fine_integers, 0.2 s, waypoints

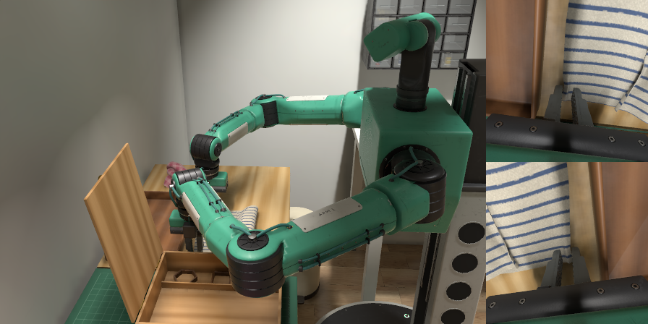R 588 -59 793, -1 0 -100, 100 -1 -1, 16. L 592 160 793, -1 1 -100, -100 1 1, 15. Base. Camera 340 1185 1575, 10 -89 -44, -99 -10 -2
58819,-5918,79326,-22312,-22049,143,1571,59199,15988,79326,-22127,22274,177,1524,0,0,0

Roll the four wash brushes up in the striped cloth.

58426,-5940,79035,-22316,-22146,111,1207,58735,15976,79078,-22195,22272,11,1143,23,-41,-3
